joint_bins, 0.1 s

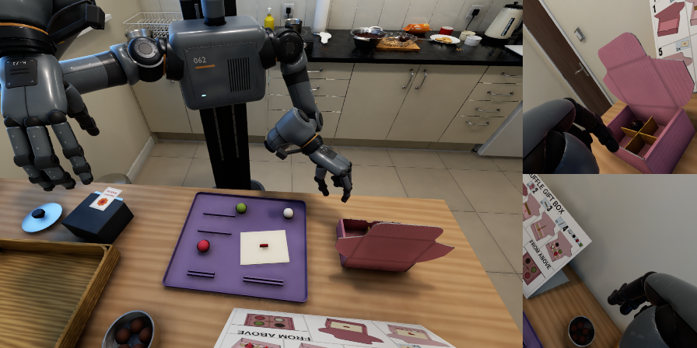R joints 53 78 -13 119 78 -98 46, 538 -280 1239, 0 0 -100, 100 0 0, 96, tips 17 -13 122, 29 106 123, 6 107 125, -18 107 121. L joints 12 22 -31 121 -28 -98 70, 545 216 970, 32 14 -94, -70 -63 -33, 23, tips 16 -19 124, 26 -73 125, 6 -44 74, -13 -40 66. Torso joints 656. Camera 884 -88 1481, -66 18 -73, 27 96 -1

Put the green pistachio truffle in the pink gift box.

127 128 128 128 128 129 128 255 128 128 128 128 128 128 128 128 128 128 128 128 126 125 117 132 124 126 128 67 128 129 128 128 128 128 128 128 128 128 128 128 129
